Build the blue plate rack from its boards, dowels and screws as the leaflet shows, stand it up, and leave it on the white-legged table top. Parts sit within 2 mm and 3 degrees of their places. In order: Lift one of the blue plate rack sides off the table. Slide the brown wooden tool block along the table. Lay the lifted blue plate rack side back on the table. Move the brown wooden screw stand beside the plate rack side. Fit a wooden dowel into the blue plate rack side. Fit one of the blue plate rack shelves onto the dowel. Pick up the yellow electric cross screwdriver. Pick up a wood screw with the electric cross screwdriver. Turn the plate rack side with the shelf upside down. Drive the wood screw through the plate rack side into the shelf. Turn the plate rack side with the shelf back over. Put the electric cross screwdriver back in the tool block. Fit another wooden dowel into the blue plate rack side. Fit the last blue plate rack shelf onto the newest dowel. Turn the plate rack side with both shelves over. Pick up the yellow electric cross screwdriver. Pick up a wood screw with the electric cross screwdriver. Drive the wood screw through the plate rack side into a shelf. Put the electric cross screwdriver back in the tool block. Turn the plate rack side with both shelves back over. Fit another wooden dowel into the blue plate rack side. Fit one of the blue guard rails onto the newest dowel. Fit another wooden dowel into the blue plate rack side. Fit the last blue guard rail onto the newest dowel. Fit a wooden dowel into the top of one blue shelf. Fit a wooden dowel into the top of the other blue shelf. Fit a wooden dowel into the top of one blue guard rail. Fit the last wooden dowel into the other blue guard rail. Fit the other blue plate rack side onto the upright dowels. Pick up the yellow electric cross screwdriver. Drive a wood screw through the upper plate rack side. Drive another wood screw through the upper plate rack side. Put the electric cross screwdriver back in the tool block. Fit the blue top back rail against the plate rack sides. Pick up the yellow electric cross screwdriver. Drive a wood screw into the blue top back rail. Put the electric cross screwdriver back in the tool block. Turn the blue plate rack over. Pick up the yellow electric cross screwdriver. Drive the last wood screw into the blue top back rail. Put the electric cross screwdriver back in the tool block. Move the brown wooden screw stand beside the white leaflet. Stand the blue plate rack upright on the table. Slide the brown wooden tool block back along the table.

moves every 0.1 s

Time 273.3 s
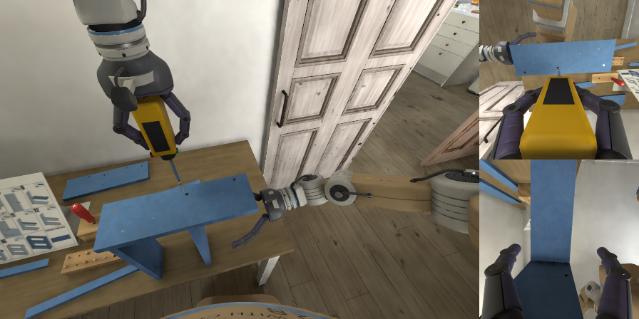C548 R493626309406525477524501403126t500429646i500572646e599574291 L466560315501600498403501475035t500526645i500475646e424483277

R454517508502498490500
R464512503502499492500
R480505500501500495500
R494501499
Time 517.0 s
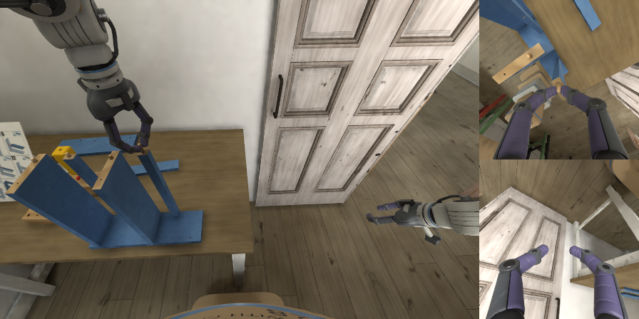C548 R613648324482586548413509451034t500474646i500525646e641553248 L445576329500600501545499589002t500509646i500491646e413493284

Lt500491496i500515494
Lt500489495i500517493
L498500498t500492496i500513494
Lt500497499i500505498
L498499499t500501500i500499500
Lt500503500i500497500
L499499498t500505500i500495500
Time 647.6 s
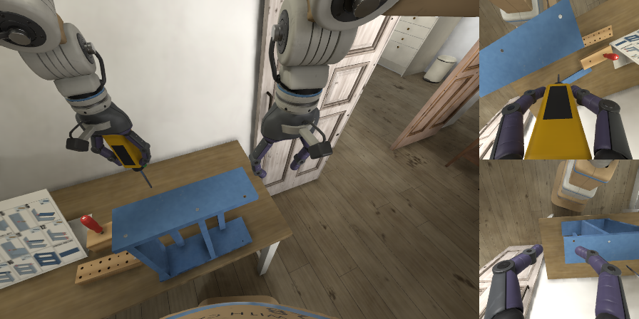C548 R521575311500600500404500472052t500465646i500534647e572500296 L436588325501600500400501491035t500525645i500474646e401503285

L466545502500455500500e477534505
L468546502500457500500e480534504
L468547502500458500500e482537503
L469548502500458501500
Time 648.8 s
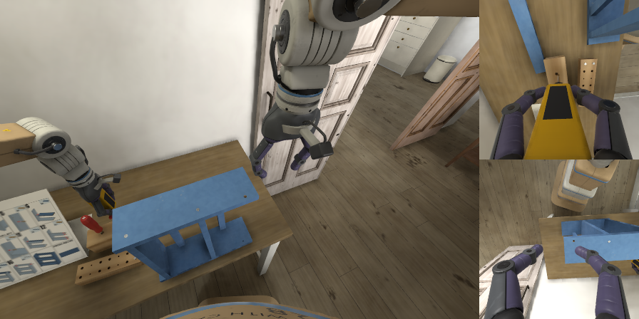C548 R521575311500600500404500472052t500465646i500534647e573500296 L394647329501600499532499405034t500525645i500474646e385548285

L498501501501494501500
hold
hold
hold
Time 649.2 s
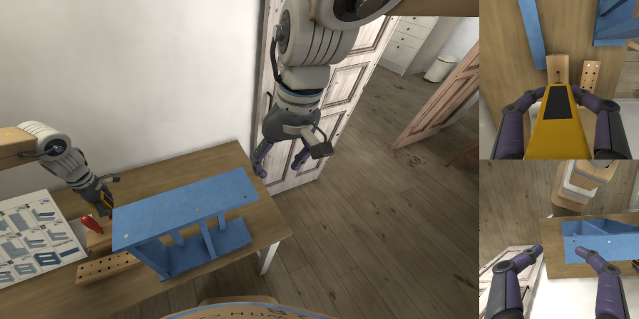C548 R521575311500600500404500472052t500465646i500534647e573500296 L392650330501600500542500409034t500525645i500474646e385549285

hold
L502497499
L502496500
hold
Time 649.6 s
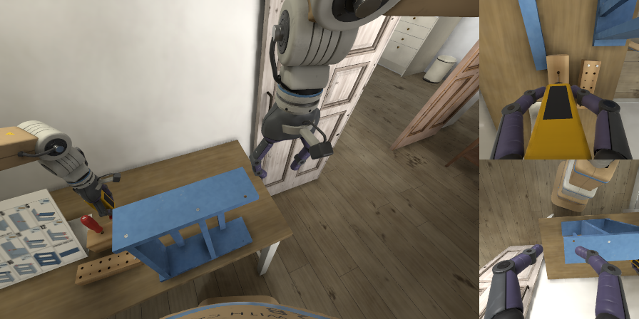C548 R521575311500600500404500472052t500465646i500534647e573500296 L392650330501600500542500409034t500525645i500474646e386548285

hold
L502497498
hold
L502499499e506498506
L504503500500500502500e509502506
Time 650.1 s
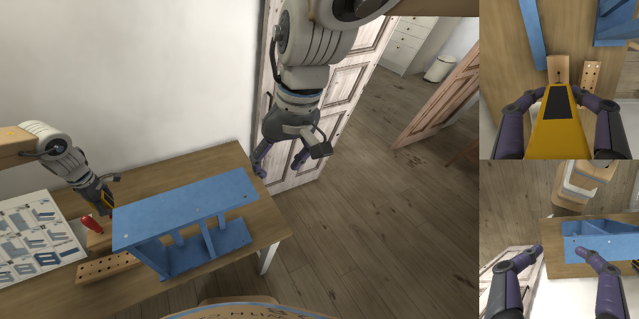C548 R521575311500600500404500472052t500465646i500534647e573500296 L393650330501600500542500409034t500525645i500474646e386548285

L505505500e509506506
L504505499e508506506
L502504498
L501503498
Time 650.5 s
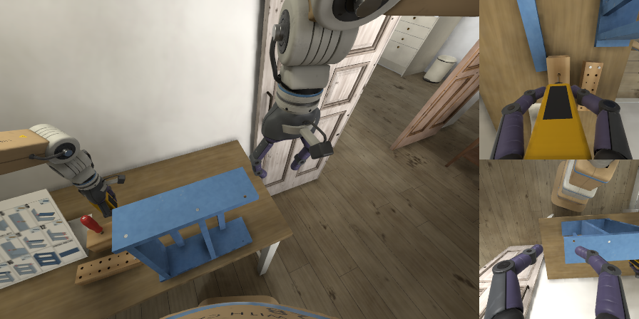C548 R521575311500600500404500472052t500465646i500534647e573500296 L394653331499600500541500409034t500525645i500474646e388550287

L501502498
hold
hold
hold
L501500498
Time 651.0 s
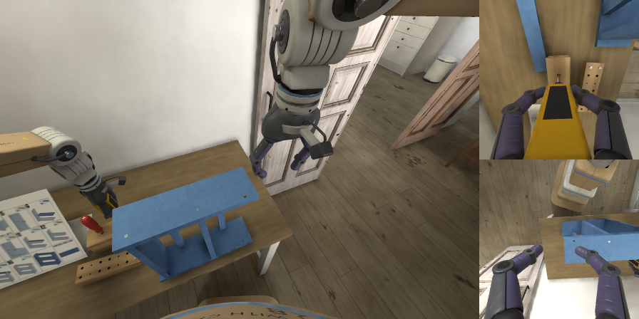C548 R521575311500600500404500472052t500465646i500534647e573500296 L394654331499600500541500409034t500525645i500474646e389551287

L500504498
L500507498
L501509498
L502508499
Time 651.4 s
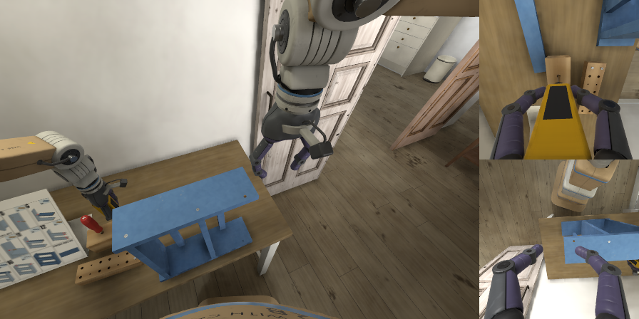C548 R521575311500600500404500472052t500465646i500534647e573500296 L393658331499600500542500409035t500525645i500474646e390553287

L502508498
L501503498500500501500
L501499498
hold
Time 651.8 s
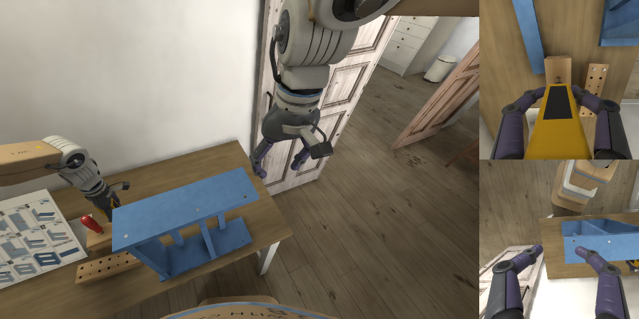C548 R521575311500600500404500472052t500465646i500534647e573500296 L393661331499600500541500409035t500525645i500474646e392556288

hold
L501504499
L501510499
L501511498
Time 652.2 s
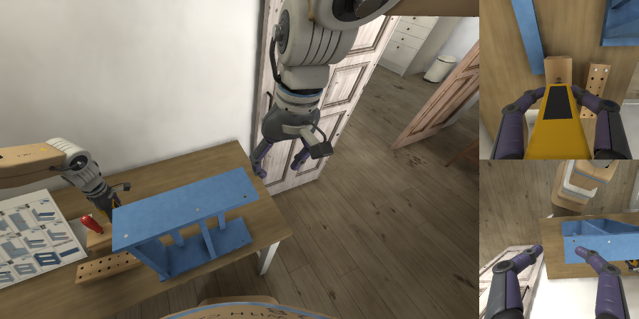C548 R521575311500600500404500472052t500465646i500534647e573500296 L393664331499600500541500409035t500525645i500474646e393558288

L501509498
L501506498
L501504498
hold
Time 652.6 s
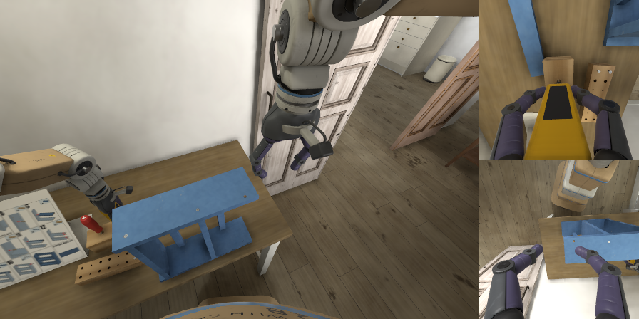C548 R521575311500600500404500472052t500465646i500534647e573500296 L393668331499600500541500409034t500525645i500474646e396562288

hold
hold
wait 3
L501497497
hold
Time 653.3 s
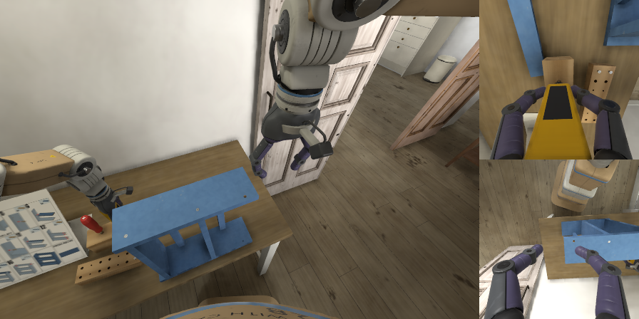C548 R521575311500600500404500472052t500465646i500534647e573500296 L393669331499600500541500409035t500525645i500474646e396562288

hold
Lt500471487i500542479
Lt500489497i500516496
Lt500501500i500499500
Lt500503500i500497500
L502498498t500504500i500496500
L502498498t500512500i500489500
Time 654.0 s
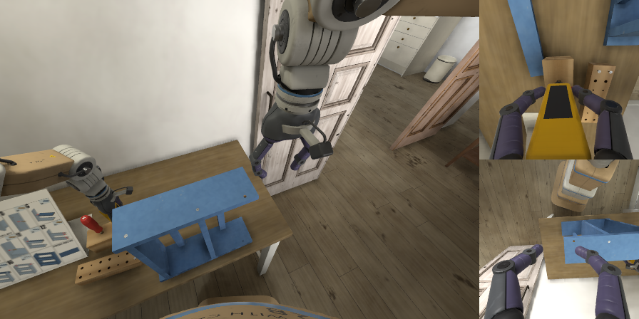C548 R521575311500600500404500472052t500465646i500534647e573500296 L393668331499600500541500409042t500529646i500470646e396562288

Li500489500
Lt500507500i500490500
Li500493500
hold
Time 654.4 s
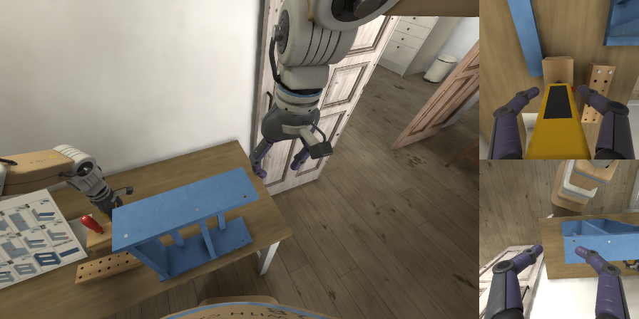C548 R521575311500600500404500472052t500465646i500534647e573500296 L393668331499600500541500409063t500539646i500460646e396562288

Li500498500
hold
Li500501500
Li500502500
hold
R503501499t500495500i500505500 L501495498i500503500
R511511504501496501500e510502501 L501479498
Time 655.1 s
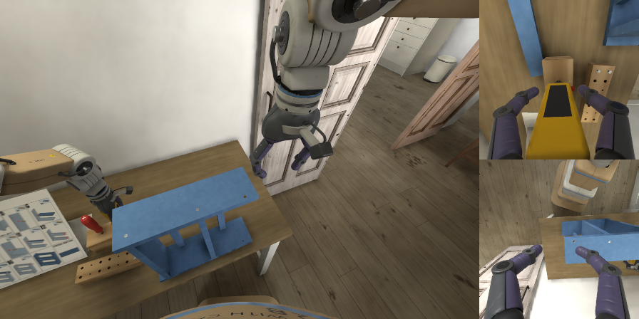C548 R522576312500600500404500471057t500463646i500536647e573500296 L393667331499600499541500409063t500539646i500459646e396561288

R520522510502492503500e522504501 L501463498i500503500
R529531515502489504500e531513504 L502454499
R535538519502487505500e536523507 L502453498i500501500
R537542521503486505500e537528506 L502453498
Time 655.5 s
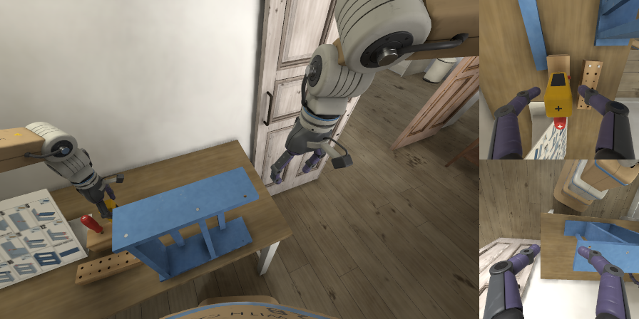C548 R534591319494600502411495455062t500461646i500539646e585506298 L393649331498600500541501409061t500539646i500461646e387549286

R536542521504487505500 L502457499
R535542520505487505500 L501472499
R534540519505486505500 L500490498
R536542520505486504500 L500497498
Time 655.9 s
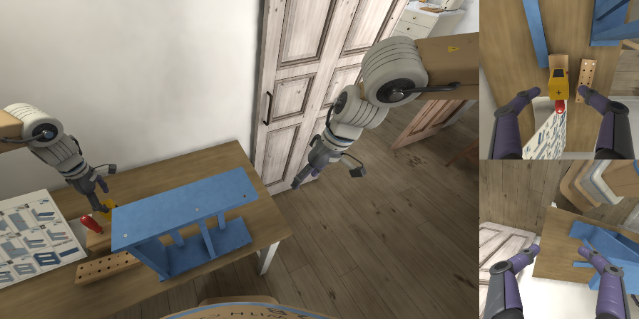C548 R548609329486599505422492438062t500460646i500539646e600518298 L393639331499600500541501409061t500539646i500461646e384542284

R536542521506487504500
R536542522506487504500
R536541521506486504500e517526495
R535540521506487504500e510524497
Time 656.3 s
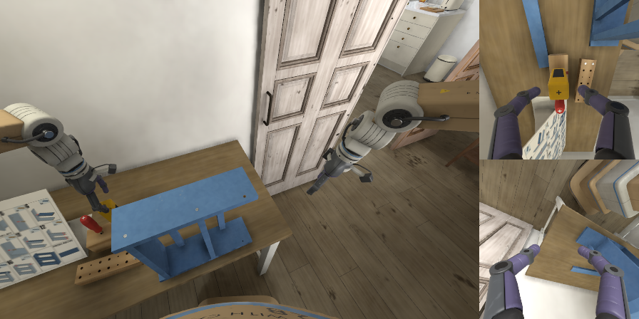C548 R563628338478597509437493423062t500460646i500539646e609530296 L393639331499600500541500409061t500539646i500461646e384542284

R535541521507487504500e507529497 Le504499505
R534540521507487504500e504534498
R534540521507487504500e498535499
R530536518507489503500e494534501
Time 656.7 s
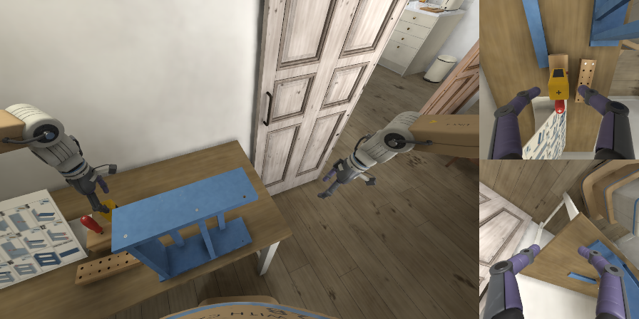C548 R578647347471595511454496411062t500460646i500539646e611544295 L393640331499600500541500409061t500539646i500461646e384542285

R523527514506491502500
R513514508504495501500
R504503502
hold
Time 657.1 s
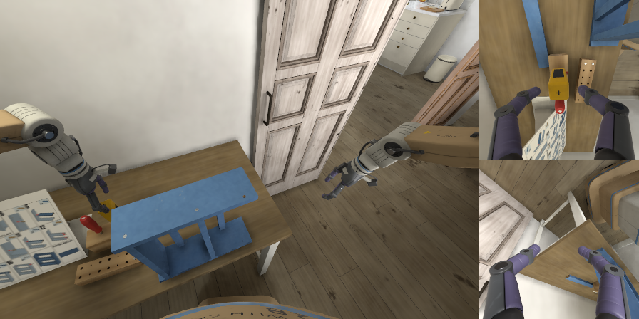C548 R582652350469594513460500409062t500460646i500539646e609551295 L393639331499600500541500409061t500539646i500461646e384542284

hold
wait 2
R499498499
R498498499 L500499499
R499498499
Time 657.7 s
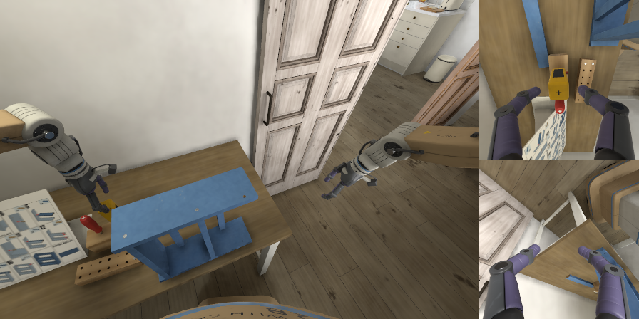C548 R582652351469594514459500409062t500460646i500539646e609551295 L393640331499600500541500409061t500539646i500461646e384542285

hold
hold
hold
B500500502
B501502509
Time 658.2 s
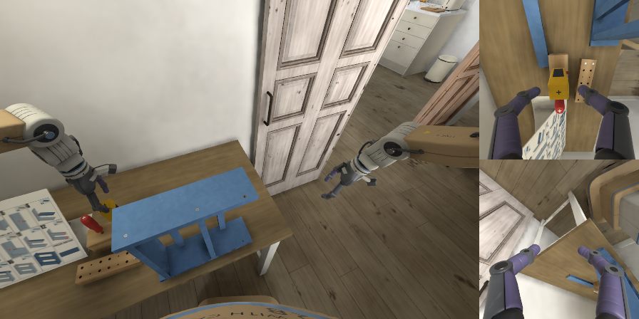C548 R582652351469594514459500409062t500460646i500539646e609551295 L393640331499600500541500409061t500539646i500461646e384542285

L500499498 B502503519
B503505529
B504507538
B505508547
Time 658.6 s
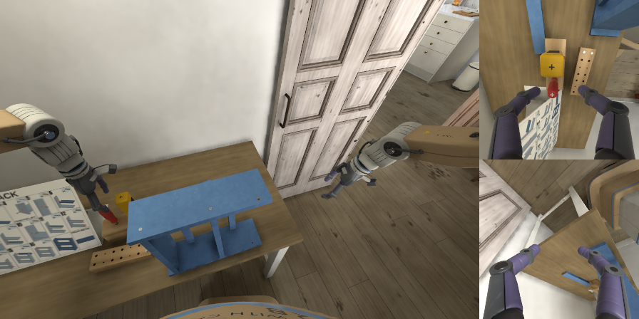C548 R582652351469594514459500409062t500460646i500539646e610551293 L393640331498600500541500409061t500539646i500461646e385542287

B506509555
B507511562
B507512568
B507513575
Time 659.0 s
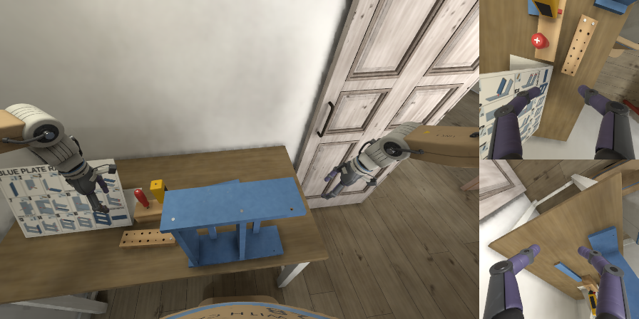C548 R582652351469594514459500409062t500460646i500539646e609551295 L392640331498600500541500409061t500539646i500461646e383542284

B507514576
B508514579
B508515582
B508515582
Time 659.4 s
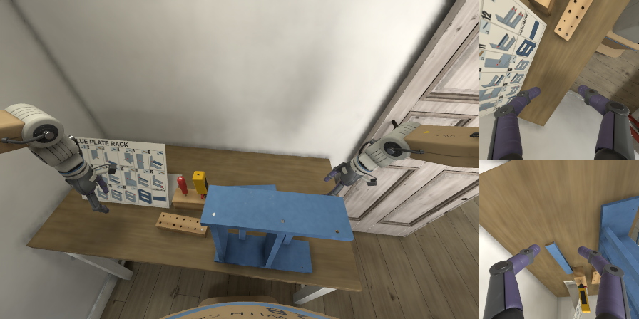C548 R582652351469594514459500409062t500460646i500539646e612551291 L393640331499600500541500409061t500539646i500461646e386542287

B508514579
B508513576
B507512572
B506512566
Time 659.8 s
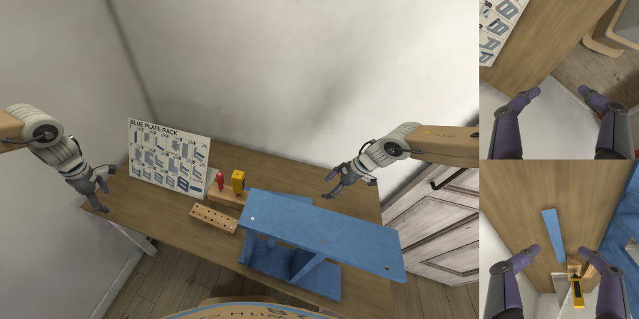C548 R582652350469594514459500409062t500460646i500539646e612551291 L393640330499600500541500409061t500539646i500461646e386542287

L501498498500500500500 B506511562
B506509553
B505508545
B504506536
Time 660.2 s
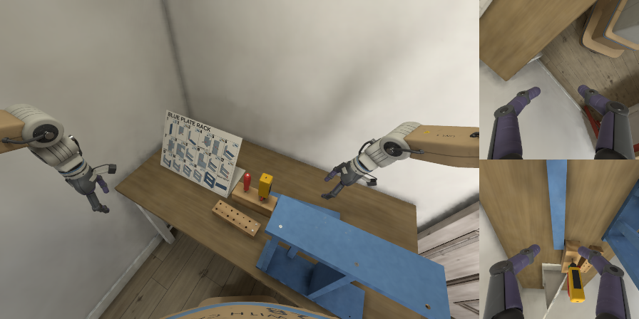C548 R582652351469594514459500409062t500460646i500539646e611551293 L393640331499600500541500409061t500539646i500461646e385542286

B503505527
B501503517
hold
hold
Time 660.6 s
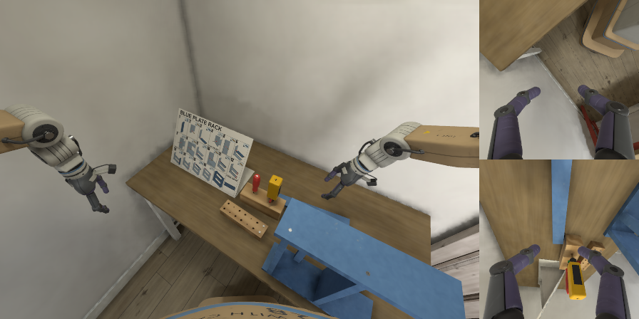C548 R582652351469594514459500409062t500460646i500539646e610551295 L393640331499600500541500409061t500539646i500461646e384542284

hold
hold
hold
hold
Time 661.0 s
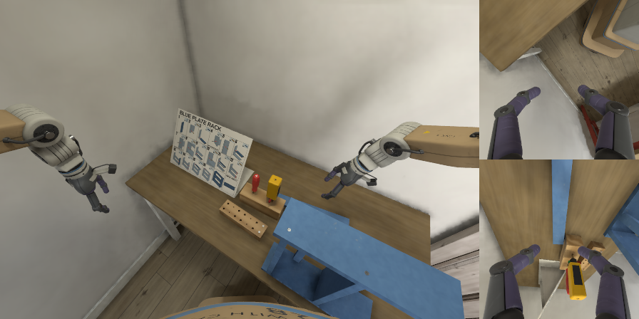C548 R582652351469594514459500409062t500460646i500539646e609551295 L393640331499600500541500409061t500539646i500461646e384542285

hold
R500502498e497507501 L500502498e502510501
R500508498e497516500 L501508499e501522500
R501515498e497524500 L500515498e501530500
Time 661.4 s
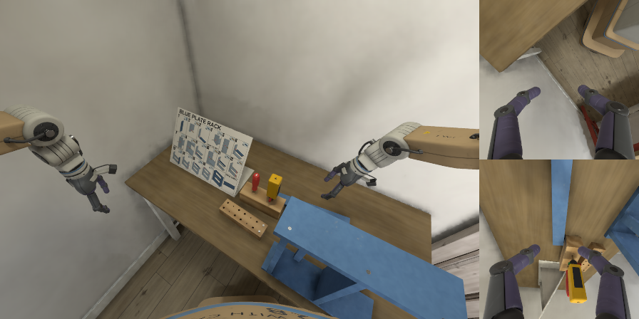C548 R582653351469594514459500409062t500460646i500539646e609552295 L393640331499600500541500409061t500539646i500461646e384544284

R501521499e496528501 L500521498e502533500
R500524499e495530501 L500524498e503535501
R499523498e496529501 L500523499e503533501
R500521498e496527501 L500521498e503530501
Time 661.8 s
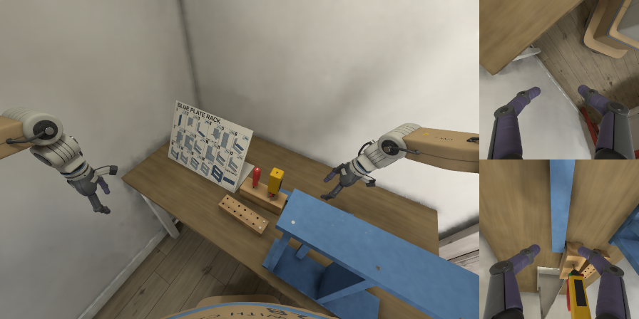C548 R582654351469594514459500409062t500460646i500539646e609554294 L393641331499600500541500409061t500539646i500461646e383548283

R500519498e497525501 L500519498e503527501
R500519498e497525501 L501519498e503527502
R500519498e497524501 L501519498e504527502
R500518498e496524501 L501519498e504527502
